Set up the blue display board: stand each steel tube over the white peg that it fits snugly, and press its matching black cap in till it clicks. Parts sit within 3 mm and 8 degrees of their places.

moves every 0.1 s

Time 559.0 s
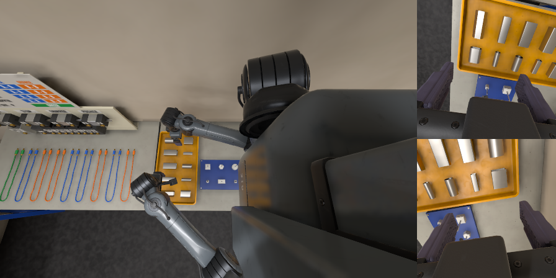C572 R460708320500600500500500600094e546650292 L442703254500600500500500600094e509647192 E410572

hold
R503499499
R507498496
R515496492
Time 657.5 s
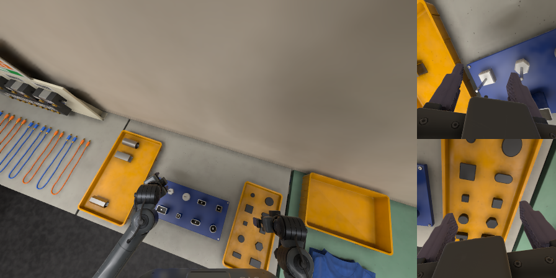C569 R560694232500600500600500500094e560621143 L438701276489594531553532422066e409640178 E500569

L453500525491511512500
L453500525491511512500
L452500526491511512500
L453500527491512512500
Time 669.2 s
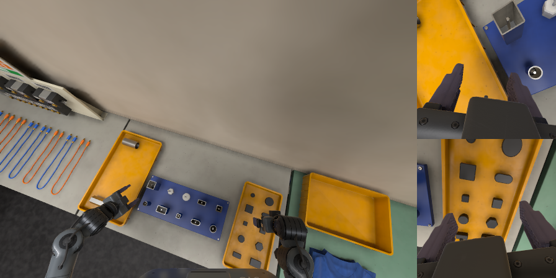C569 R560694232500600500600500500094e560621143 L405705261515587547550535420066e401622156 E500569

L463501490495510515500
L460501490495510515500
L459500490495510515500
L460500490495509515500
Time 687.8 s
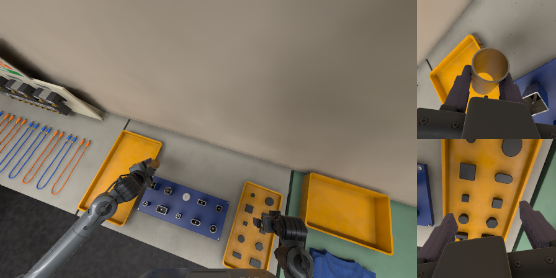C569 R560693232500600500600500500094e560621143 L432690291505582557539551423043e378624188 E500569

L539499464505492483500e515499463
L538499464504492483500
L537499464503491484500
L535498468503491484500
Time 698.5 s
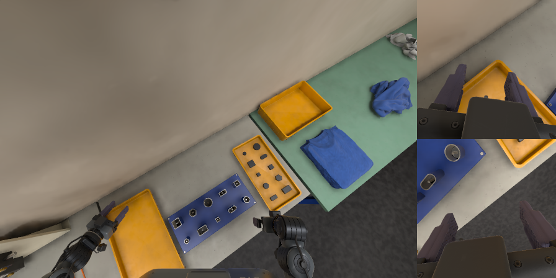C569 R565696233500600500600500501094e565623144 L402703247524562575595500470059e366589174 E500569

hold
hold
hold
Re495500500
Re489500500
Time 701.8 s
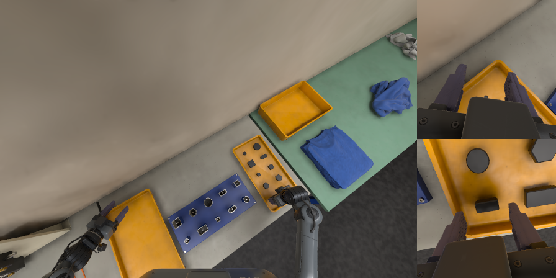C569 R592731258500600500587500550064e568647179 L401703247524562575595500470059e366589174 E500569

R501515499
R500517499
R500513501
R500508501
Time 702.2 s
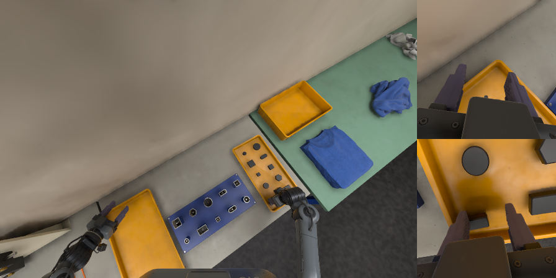C569 R592737258500600500586500551055e572647180 L402703247524562575595500470059e366589174 E500569

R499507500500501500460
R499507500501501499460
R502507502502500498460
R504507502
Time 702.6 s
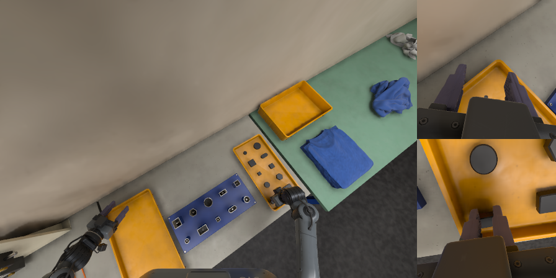C569 R592737258500600499586500550011e572647181 L402703248524562575595500470059e366590174 E500569

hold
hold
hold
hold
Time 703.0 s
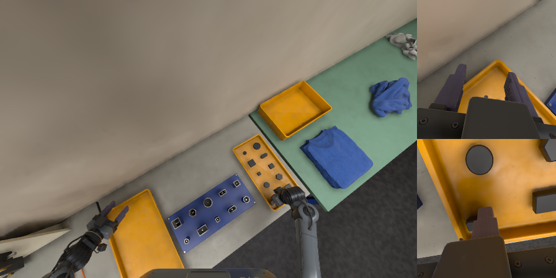C569 R593737259501600500586499551000e573647180 L402703248524562575595500470059e366589174 E500569

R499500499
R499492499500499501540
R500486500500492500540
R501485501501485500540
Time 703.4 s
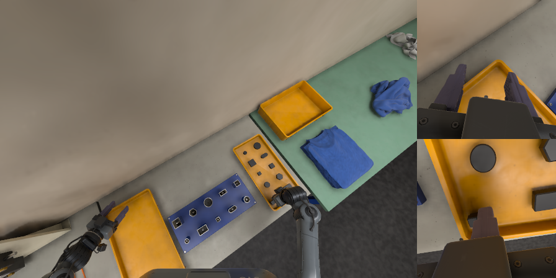C569 R592734259500600500583500555000e571647180 L401703247524562575595500470059e366589174 E500569

R501489500500482500540
R500493499500481500540
R499496498500480500529
R500497497500481500500
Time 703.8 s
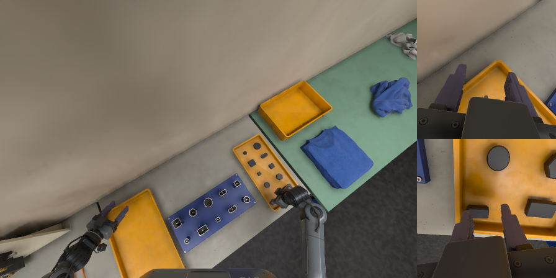C569 R592730258501600500564499577049e575646179 L401703247524562575595500470059e366589174 E500569

R500498497500481500500
R499500497500481500500
R499500496500481500500
R499500495500481500500
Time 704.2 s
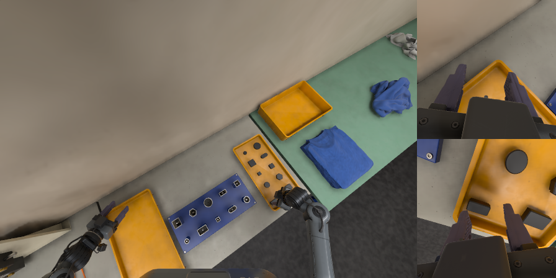C569 R592730257501600501539499592050e582644178 L401703247524562575595500470059e366589174 E500569

R500500495500481500500
R499501496499481501500
R499501496499481501500
R499500497500481500500
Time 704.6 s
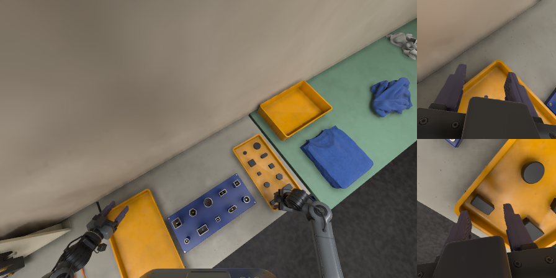C569 R592730255500600500514500599050e590642177 L401703247524562575595500470059e366589174 E500569

R500500496500481500500e516494498
R500500496500481500500e515494499
R499500498500481500500e516494501
R500500499500481500500
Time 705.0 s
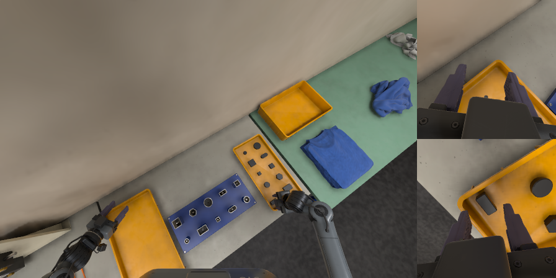C569 R592730253501600500480500598050e597639177 L401703247524562575595500470059e366589174 E500569

R500500500500481500500
R500500500500481500500
R500500500500481501500
R500500500500483500500
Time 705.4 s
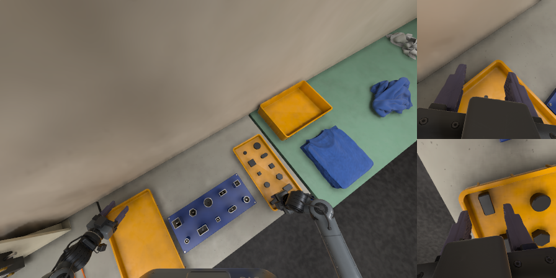C569 R592730253500600500452500588050e605636180 L401703247524562575595500470059e366589174 E500569

R500500500500489500500
R500500500
hold
hold
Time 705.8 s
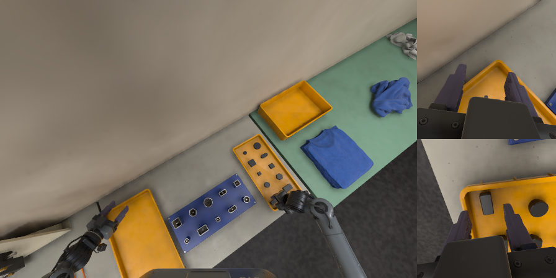C569 R592730253500600500444500583050e607635181 L401703247524562575595500470059e366589174 E500569

R500507500500501500484
R499513500499502500500
R499516500
R500517501e497503504
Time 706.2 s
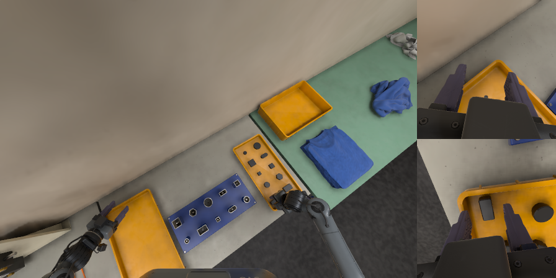C569 R591735253500600499445501584043e607636182 L401703247524562575595500470059e366589174 E500569

R501514500e497502502
R500509500
R500504500
R500501500
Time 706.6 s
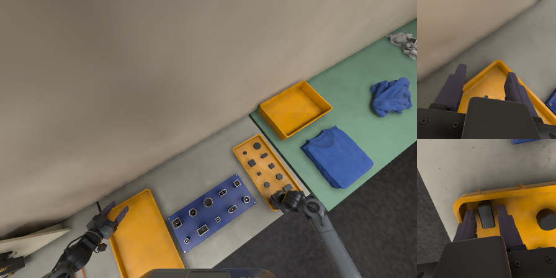C569 R591739253500600500445501584034e606637183 L401703247524562575595500470059e366589174 E500569

hold
R500500500500500500466
hold
hold
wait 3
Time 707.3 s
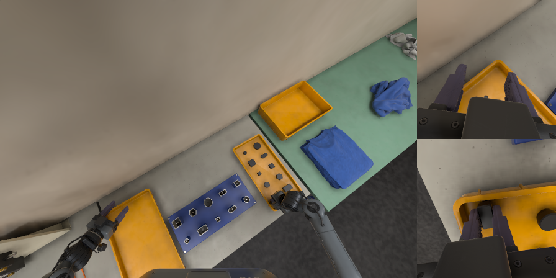C569 R591739253500600500445501584019e606637183 L401703247524562575595500470059e366589174 E500569

hold
hold
hold
hold
R500493500500498500500
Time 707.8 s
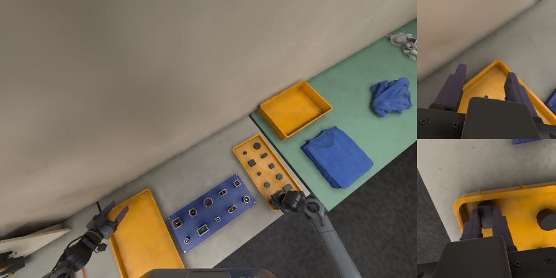C569 R591739253500600500445501584019e606637183 L401703247524562575595500470059e366589174 E500569

R500485500500495500500
R500474500500490500500
R499464500500485501500
R498458500500482501500e510493500
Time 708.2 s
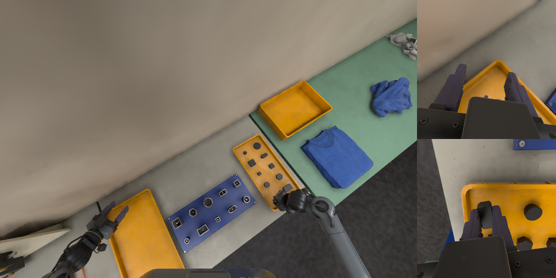C569 R591726253500600500431500572019e610634182 L401703247524562575595500470059e366589174 E500569

R497457500500481500500e512494505
R494462501499481500500e522489514
R493468501499481500500e531483522
R493480502499481500500e531481524
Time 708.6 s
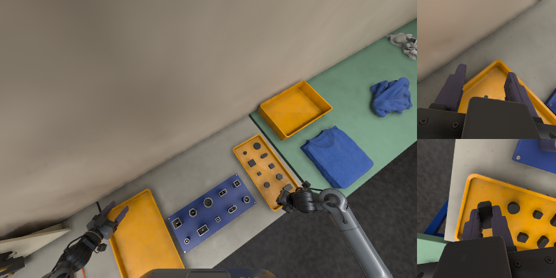C569 R589711254500600501415500552019e619628186 L401703247524562575595500470059e366589174 E500569

R491491501499482500500e527482524
R488497501500482500500e522484523
R487499502500481501500e518486523
R487500502500481501500e511491521
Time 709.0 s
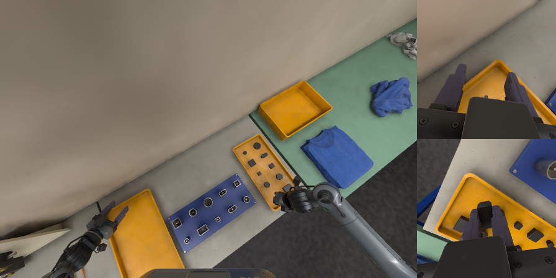C569 R584708254500600500403500522019e629621197 L401702247524562575595500470059e366589174 E500569

R486500502500482500500e502500515
R483500502500482500500e498504513
R481500503500482500500e499503517
R481500503500481500500e499503520
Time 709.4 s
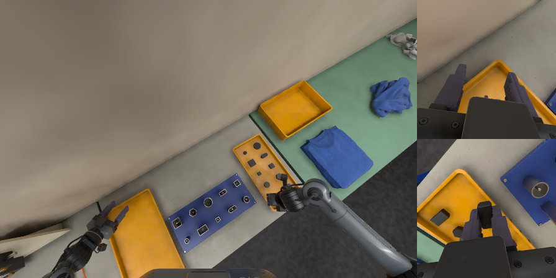C569 R576709255501600500400501494019e629622204 L401703247524562575595500470059e366589174 E500569

R480500503500481501500e498504521
R478499503500482501500e496505521
R477499503500482500500e494506524
R475500504500482500500e492505528
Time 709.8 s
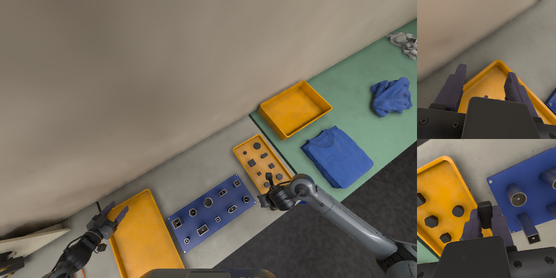C569 R566708257500600501406500466019e627624214 L401703247524562575595500470059e366589174 E500569

R474500504500482500500e491505530
R473500504500481500500e488505531
R472500504500481500500e486505532
R472500504500482500500e485504533
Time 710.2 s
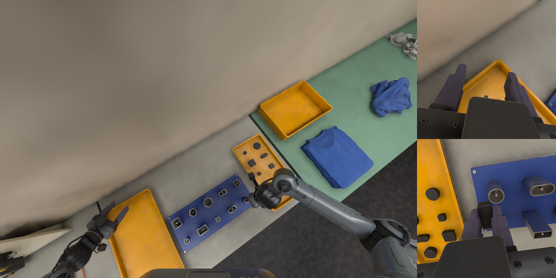C569 R554708258500600501420501441019e622626228 L401703247524562575595500470059e366589174 E500569

R473500504500482500500e484503534
R474499504500482500500e483501533
R475499503499482500500e482498533
R476500503499482500500e482496533
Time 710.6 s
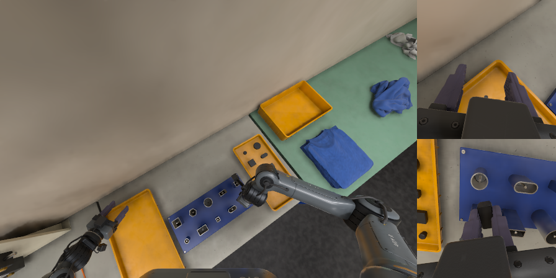C569 R542708260500600501439501421019e614626243 L401703247524562575595500470059e366589174 E500569

R478500503500482500500e483494532
R479500503500481500500e483492531
R480500503500481500500e482490530
R481499503500482501500e482488529
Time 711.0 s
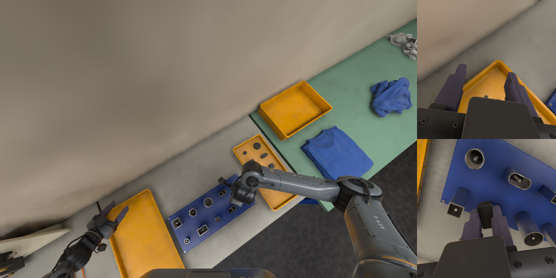C569 R533708261500600501465501406019e606623256 L401703248524562575595500470059e366589174 E500569

R484499502500482500500e482487528
R486500502500482500500e482488524
R486500502500482500500e484493517
R487500502500482500500
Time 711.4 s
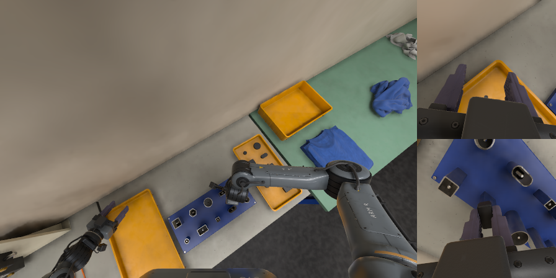C569 R526708262500600501492501400019e598618267 L401703247524562575595500470059e366589174 E500569

R488500501499482500500
R490499501500481500500
R492499501500481500500
R493500501500482500500
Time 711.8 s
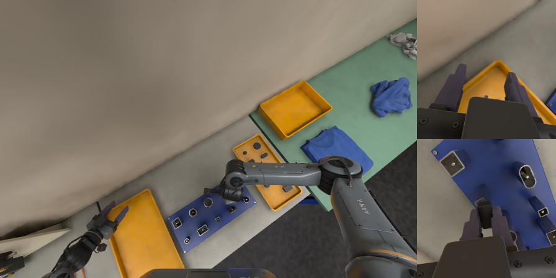C569 R522708262500600501521501402019e593618270 L401703247524562575595500470059e366589174 E500569

R494501501500482500500
R496502501500482500500
R497504501500482500500
R498506500500485500500
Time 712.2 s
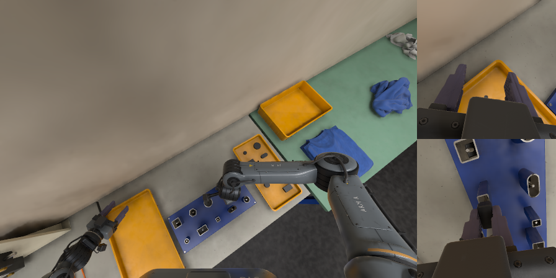C569 R521710263500600501547501412019e590617272 L401703247524562575595500470059e366589174 E500569

R499505500500489500500
R500503500500494501500
R500501500
R500500500500500500500
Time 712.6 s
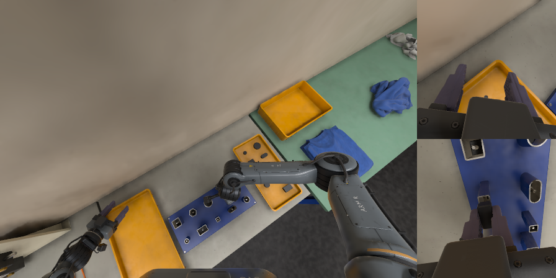C569 R520711263499600501554501416019e590616272 L402703247524562575595500470059e366589174 E500569

hold
hold
R500504501
R499508501500500499500
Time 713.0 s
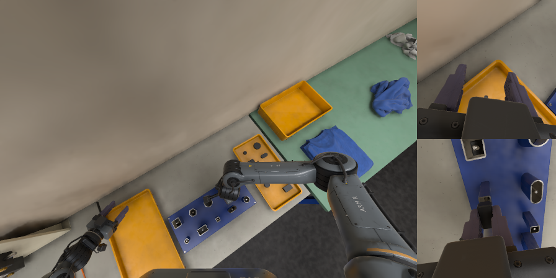C569 R520712263500600501554501416019e590617272 L402703247524562575595500470059e366589174 E500569

R499508500
R499506500
R501505500
R500505500
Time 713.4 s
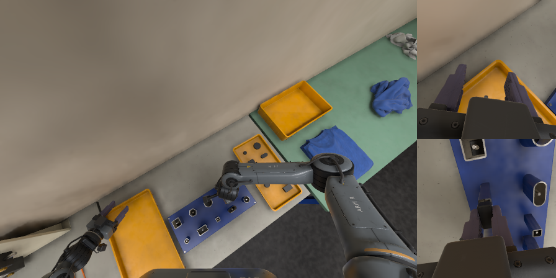C569 R520715263500600501554501416019e589618272 L401703247524562575595500470059e366589174 E500569

R500506500
R500507500
R500508500
R500507500
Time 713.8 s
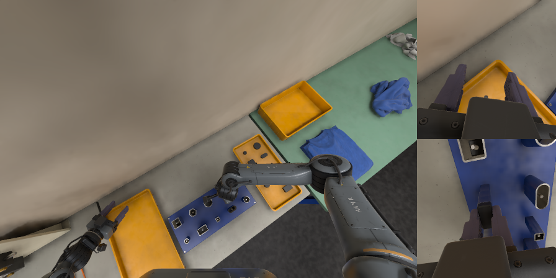C569 R520717263500600501554501416019e588619271 L402703247524562575595500470059e366589174 E500569

R500507500
hold
hold
R500502500
R500498500
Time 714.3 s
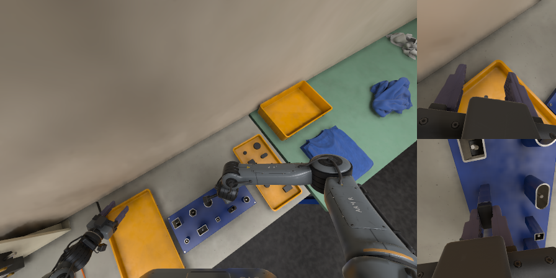C569 R520717263500600501554501416019e589619271 L401703247524562575595500470059e366589174 E500569

R500496500
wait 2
R499498500
R499500500500500500516
hold
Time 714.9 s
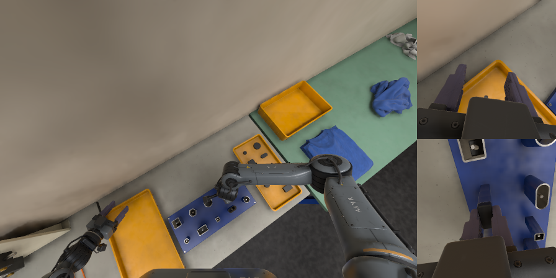C569 R520717263500600501554501416019e588619271 L402703247524562575595500470059e366589174 E500569

R500501500
hold
hold
hold
hold
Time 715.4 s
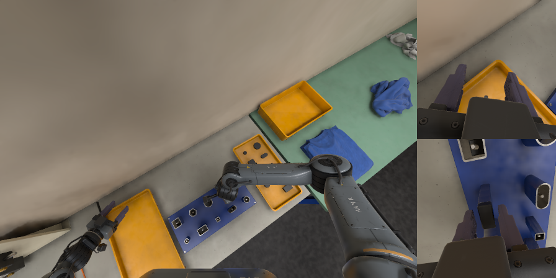C569 R520717263500600501554501416035e589619271 L401703247524562575595500470059e366589174 E500569

R500500500
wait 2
R500492500
R500484500500502500500
R500478501500509500500
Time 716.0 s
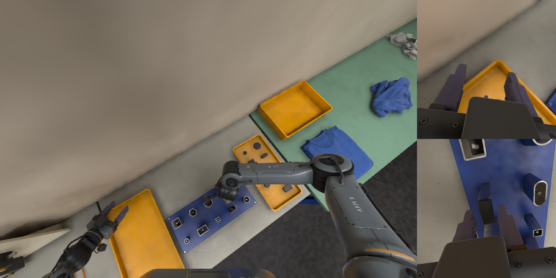C569 R520714263500600501553501415035e589618272 L401703247524562575595500470059e366589174 E500569

R500477501499518500500e501491507
R500485500499533500500e500493505
R500495500500547500500e499497502
R500500499500553500500e499501500
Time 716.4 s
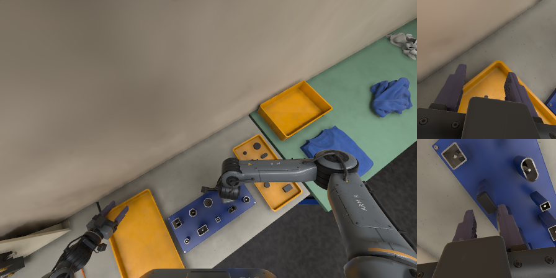C569 R520707263500600500517500401035e590615274 L401703248524562575595500470059e366589174 E500569

R500501500500554500500e499500501
R500500500500554500500e500500499
R500500501500554500500e499500500
R500501500500554500500e500501500
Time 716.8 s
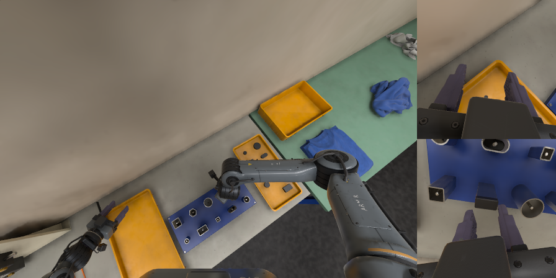C569 R520707263500600500431500428035e590615274 L401703247524562575595500470059e366589174 E500569

R500500500500554500500e499500500
R500499500500554500500e500500499
R500500500501554500500e499500500
R500501500500554500500e499501500
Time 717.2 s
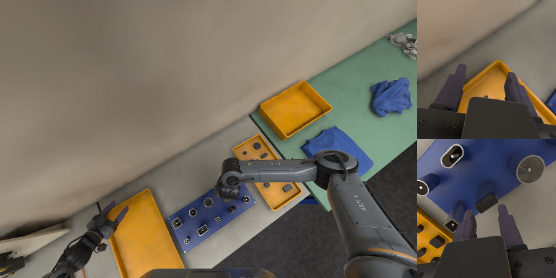C569 R520707263500600501400500502035e590615273 L401703248524562575595500470059e366589174 E500569

R499500500500554500500e499500501
R500500500500554500500e500501500
R500500500500553500500e500499500
R501500500500554500500e500500499
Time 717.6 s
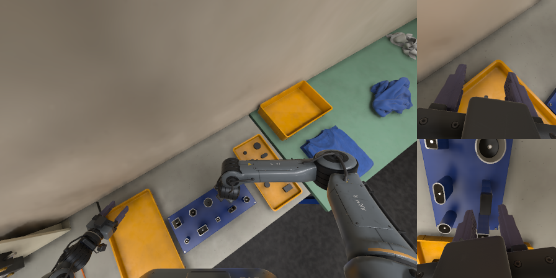C569 R520707263500600500434500575035e589615273 L401702247524562575595500470059e366589174 E500569

R500500500500551500500e500500500
R502501500500537500500e501497503
R505500502500521500500
R511500506500516500500
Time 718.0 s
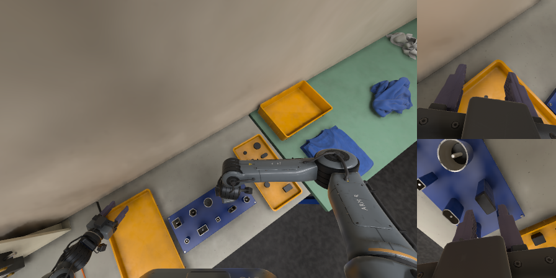C569 R521707264500600501485499599035e590615274 L401702247524562575595500470059e366589174 E500569

R516500508500517500500
R522500511500517500500
R527500513500517500529
R532500515500517500500
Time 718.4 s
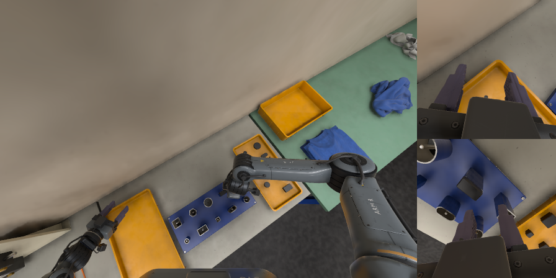C569 R530707269500600501512499599035e600613270 L401702247524562575595500470059e366589174 E500569

R537501517500517500500e532487488
R542501520500517500500e534484486
R545500523500517500500e533484484
R546500523500517500500e531485483
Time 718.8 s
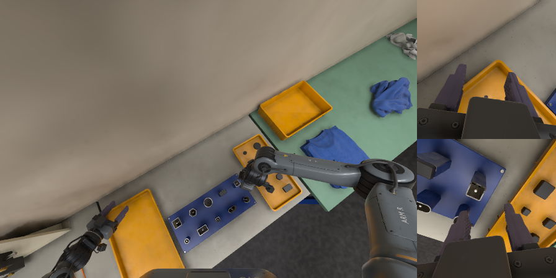C569 R548708277500600500538500593059e614607264 L401703247524562575595500470059e366589174 E500569

R544502521500518500500e526487483
R539507519500518500500
R534516517500517500500
R528526514500517500500
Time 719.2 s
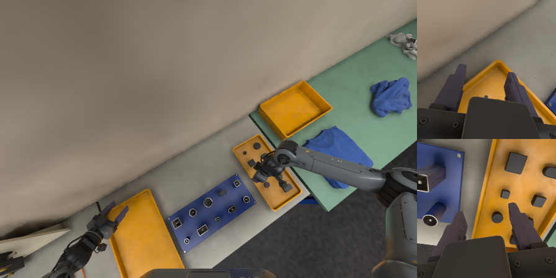C569 R566711286500600500561500579064e623604258 L402703247524562575595500470059e366589174 E500569

R523533511500517500500
R517535508500517500500
R512533505500517500500
R506524503501514500500
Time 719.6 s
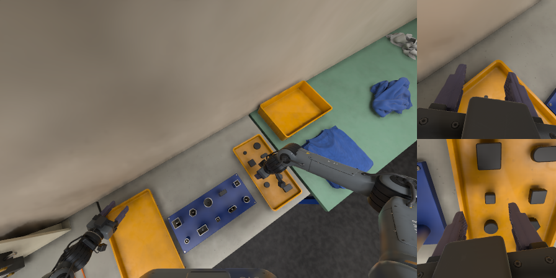C569 R574726290500600499580500560064e620610255 L401703247524562575595500470059e366589174 E500569

R503514502501511500500
R501506501500506500500
R500502500
hold
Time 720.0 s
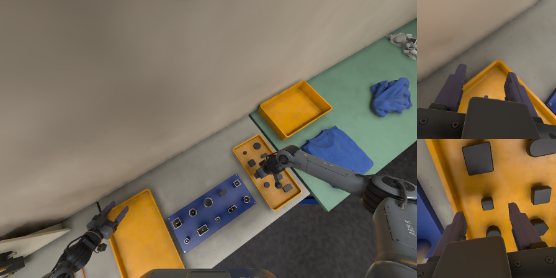C569 R575730291500600499586500551064e619612255 L401703247524562575595500470059e366589174 E500569

hold
R501506500501500500470
R502512501e496503502
R501516500
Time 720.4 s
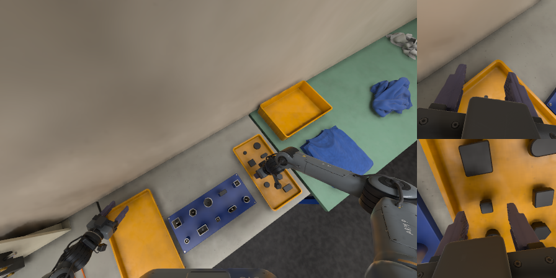C569 R575733291500600500586500552060e618613255 L401703247524562575595500470059e366589174 E500569

R500516501
R499514500
R500509500
hold
